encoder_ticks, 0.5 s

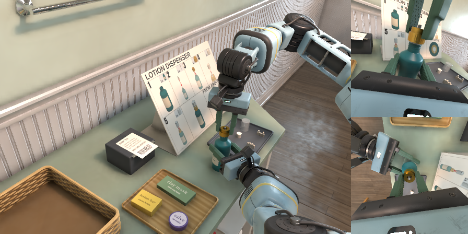R joints -38 127 69 111 -76 85 -20, 467 -266 156, 0 0 -100, 97 -25 0, 30. L joints 106 -10 -119 86 -34 -52 -54, 473 -274 83, 57 -82 1, -82 -57 0, 50. Torso joints 415. Base. Camera 546 466 664, 8 -83 -55, -99 -11 2
1611,3497,2834,3313,1186,3013,1818,30,3251,1935,697,3030,1666,1457,1435,50,415,0,0,2048

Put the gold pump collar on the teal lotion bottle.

1590,3496,2833,3317,1167,3001,1942,0,3245,1934,695,3024,1662,1458,1439,41,417,0,0,2048
